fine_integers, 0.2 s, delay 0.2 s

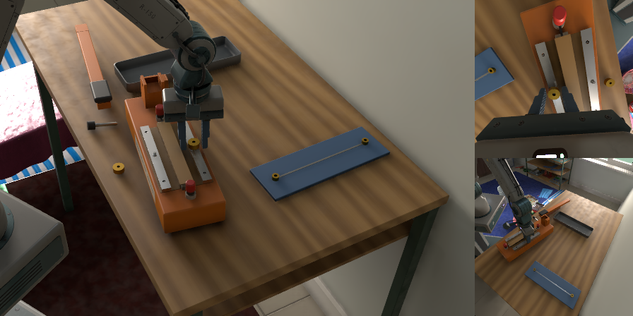R 451 -225 86, 1 -1 -100, -64 77 -1, 31. Base. Camera -327 -757 909, 64 36 -68, 52 -86 4
45106,-22479,8612,-10626,29487,-128,3123,0,0,0

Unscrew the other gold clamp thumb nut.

45094,-22467,8626,-1606,31321,-73,23,-3,-1,2
